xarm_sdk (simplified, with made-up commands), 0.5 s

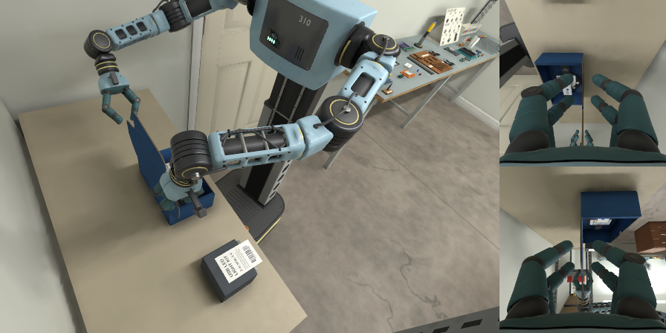R 510 -255 196, 18 74 -64, -97 24 0, 27, tips 19 -21 131, 19 22 131, -19 21 131, -19 -21 131. L 597 88 236, -7 -25 -97, 97 -24 0, 26, tips 19 21 131, 19 -21 131, -19 -21 131, -19 21 131. Base. Camera 832 366 811, -59 -29 -75, -64 74 21
right.set_servo_cartesian([510.3, -254.6, 195.6, 179.7, 50.1, -104.2])
right.set_gripper_position(204)
right.move_thumb(18.8, -21.5, 131.0)
right.move_index(18.6, 21.6, 131.1)
right.move_middle(-18.6, 20.9, 130.8)
right.move_ring(-18.6, -20.8, 130.7)
left.set_servo_cartesian([596.7, 88.2, 235.5, -179.8, 14.9, 76.1])
left.set_gripper_position(194)
left.move_thumb(18.6, 20.9, 131.1)
left.move_index(18.6, -20.8, 131.3)
left.move_middle(-18.6, -20.8, 131.1)
left.move_ring(-18.6, 20.8, 131.2)
base.move(0.0, 0.0, 0.0)

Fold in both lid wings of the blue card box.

right.set_servo_cartesian([521.6, -222.2, 166.3, 179.5, 50.2, -104.4])
right.set_gripper_position(201)
right.move_thumb(18.8, -21.5, 130.9)
right.move_index(18.6, 21.2, 130.6)
right.move_middle(-18.6, 21.0, 130.9)
right.move_ring(-18.6, -20.7, 130.8)
left.set_servo_cartesian([595.4, 76.9, 191.3, -179.7, 14.9, 76.1])
left.set_gripper_position(200)
left.move_thumb(18.6, 20.8, 131.2)
left.move_index(18.6, -21.2, 131.3)
left.move_middle(-18.6, -21.1, 131.2)
left.move_ring(-18.6, 21.2, 131.3)
base.move(0.1, 0.0, 0.0)
